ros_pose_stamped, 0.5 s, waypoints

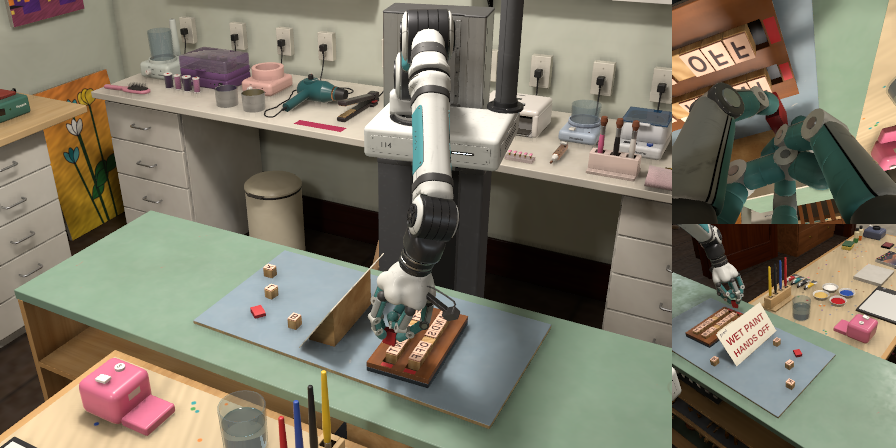R 691 131 100, 2 -30 -95, 23 -93 29, 19, tips 0 -21 147, -14 4 118, 8 11 147, -9 14 148, 20 7 91. Base. Camera 1795 496 927, -82 -34 -46, -37 93 -4
pose: {position: {x: 0.6907, y: 0.1306, z: 0.1000}, orientation: {x: 0.982, y: 0.116, z: -0.008, w: 0.151}}
gripper: {position: 0.0187}
thumb: {thumb_x: 0.0000, thumb_y: -0.0210, thumb_z: 0.1466}
index: {index_x: -0.0140, index_y: 0.0042, index_z: 0.1184}
middle: {middle_x: 0.0085, middle_y: 0.0115, middle_z: 0.1468}
ring: {ring_x: -0.0088, ring_y: 0.0144, ring_z: 0.1484}
little: {little_x: 0.0199, little_y: 0.0070, little_z: 0.0914}
base: {forward: 0.0000, left: 0.0000, turn_left: 0.000}

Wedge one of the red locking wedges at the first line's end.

pose: {position: {x: 0.6949, y: 0.1303, z: 0.0822}, orientation: {x: 0.986, y: 0.055, z: -0.013, w: 0.157}}
gripper: {position: 0.0033}
thumb: {thumb_x: 0.0000, thumb_y: -0.0167, thumb_z: 0.1447}
index: {index_x: -0.0167, index_y: 0.0053, index_z: 0.1148}
middle: {middle_x: 0.0084, middle_y: 0.0113, middle_z: 0.1468}
ring: {ring_x: -0.0076, ring_y: 0.0096, ring_z: 0.1461}
little: {little_x: 0.0196, little_y: 0.0066, little_z: 0.0930}
base: {forward: 0.0000, left: 0.0002, turn_left: 0.000}
